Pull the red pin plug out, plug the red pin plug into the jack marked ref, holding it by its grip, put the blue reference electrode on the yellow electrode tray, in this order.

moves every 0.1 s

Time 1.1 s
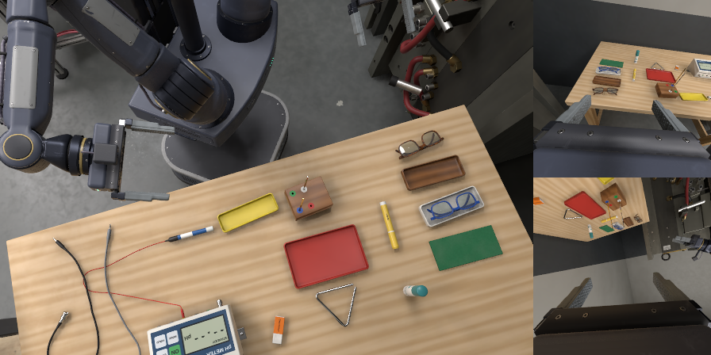C574 R460672302597526500502489599110e402643378 L570698386529547417406497466110e504626477

hold
R500501499499499501500
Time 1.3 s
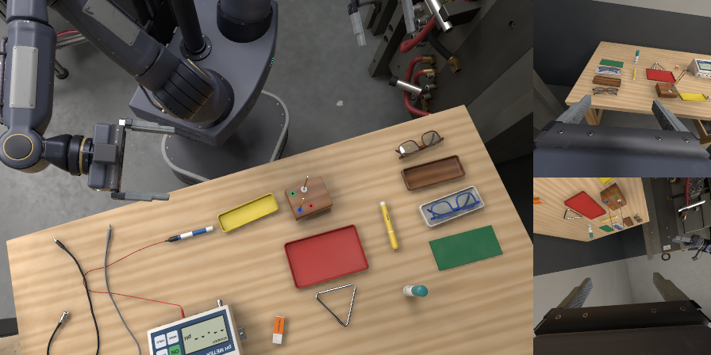C574 R460672302597526501502489599110e402643378 L570698386529547417406497466110e504626477

R500503498497498502493
R499507495494495504500
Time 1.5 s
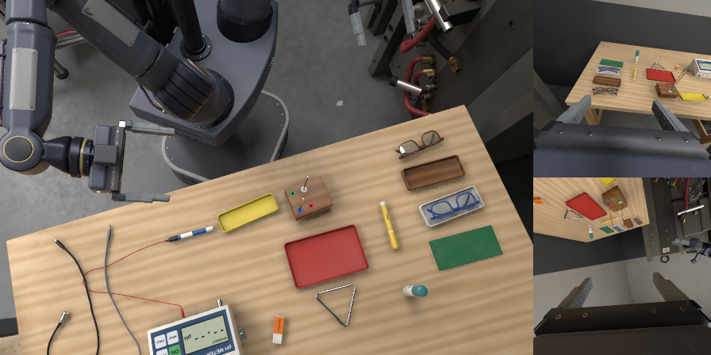C574 R460673301596528502500493600105e401643377 L570698386529547417406497466110e504626477

R498511491491493506487
R498514489489491508500
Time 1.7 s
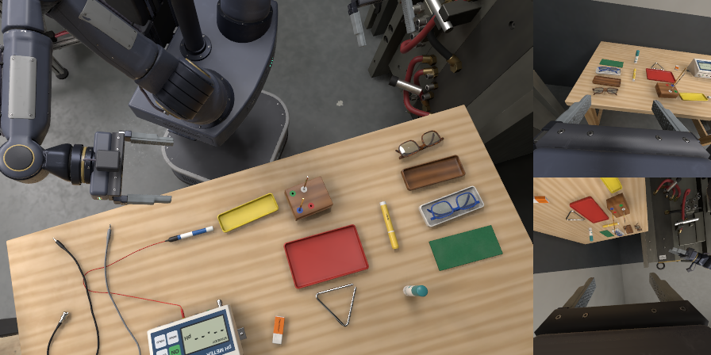C574 R460676299594533505494500600097e400643374 L570698386529547417406497466110e504626477

R497516488488490509494
R497517487487490509500
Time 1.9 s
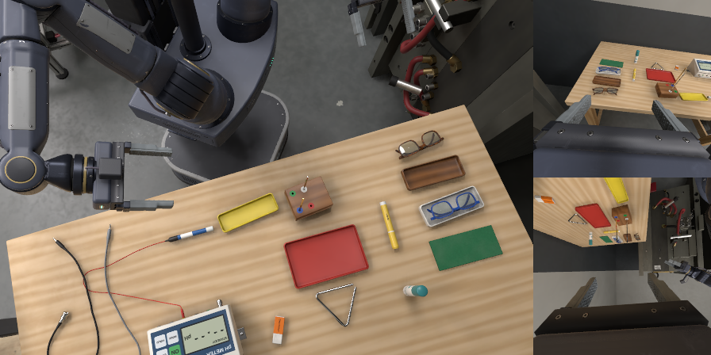C574 R459679296591539509486508599091e399643369 L570698386529547417406497466110e504626477

R497517487487490509495
R497517486487489510500
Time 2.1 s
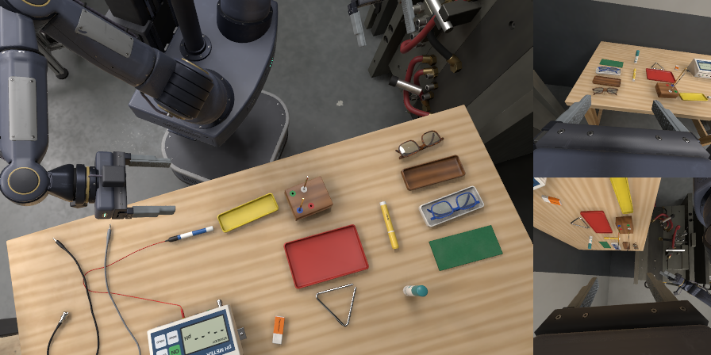C574 R458683293588546512478517596086e398643364 L570698386529547417406497466110e504626477

R497517486486489510494
R497516487486490510500
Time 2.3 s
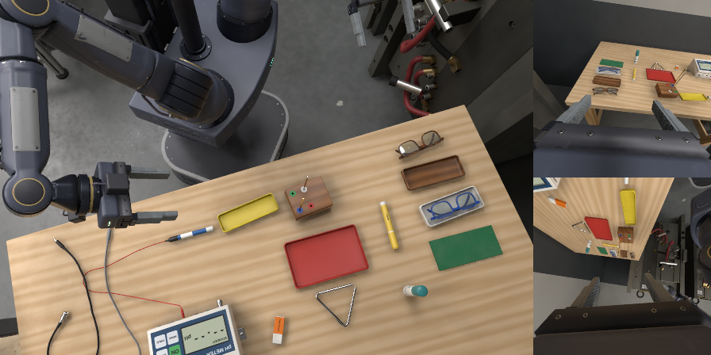C574 R458687290583553514469525592080e398643359 L570698386529547417406497466110e504626477

R496516487487490510494
R496517486487490510500
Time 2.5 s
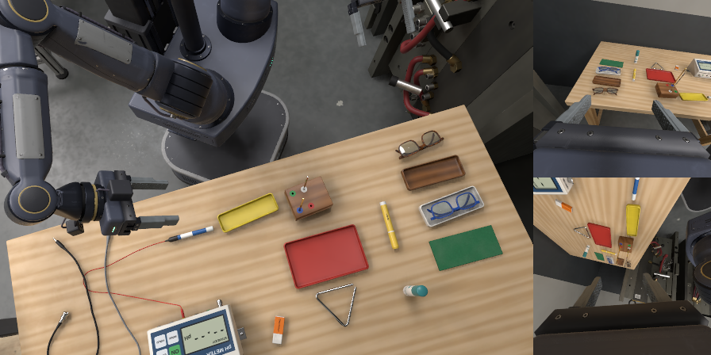C574 R457690287578561515460531586074e399642356 L570698386529547417406497466110e504626477

R497516486487490509494e499502485
R497517486486489509500
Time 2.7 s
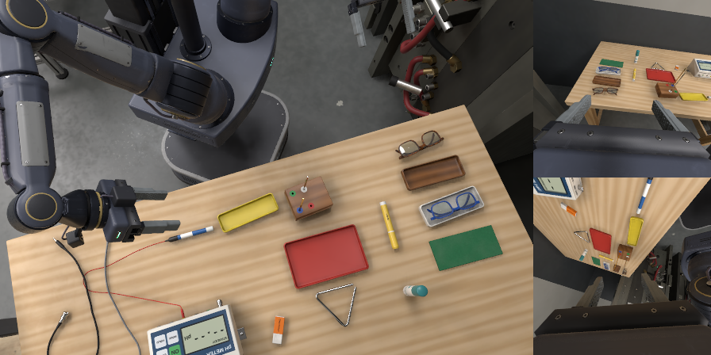C574 R456694284573567514451536579068e399643352 L570698386529547417406497466110e504626477

R496516485486489509494
R496516485486490510500
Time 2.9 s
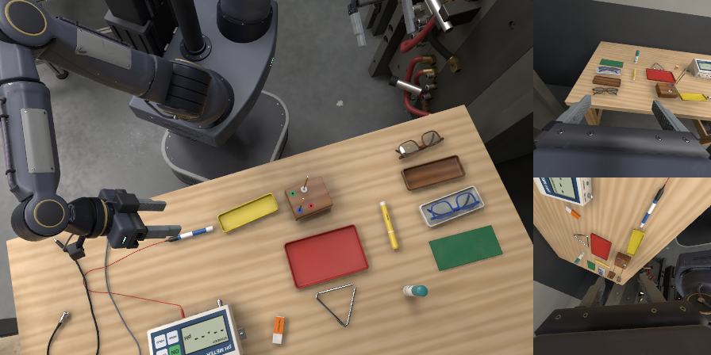C574 R456697280567573513442541571062e399643349 L570698386529547417406497466110e504627477

R496516486487490510494
R496516486487490510500
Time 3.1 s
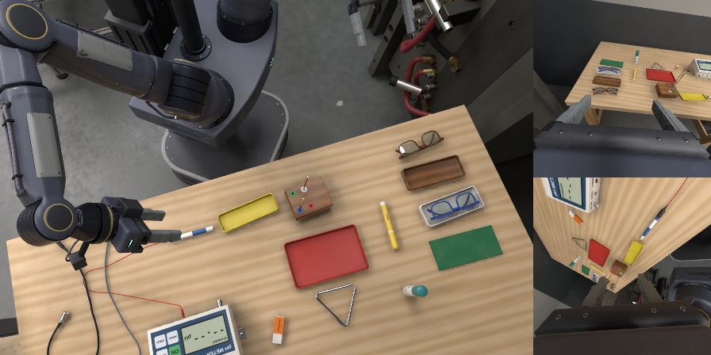C574 R455701277561579510434543562056e400642347 L570698386529547417406497466110e504627477

R496516485487490509494
R496515485487489509500
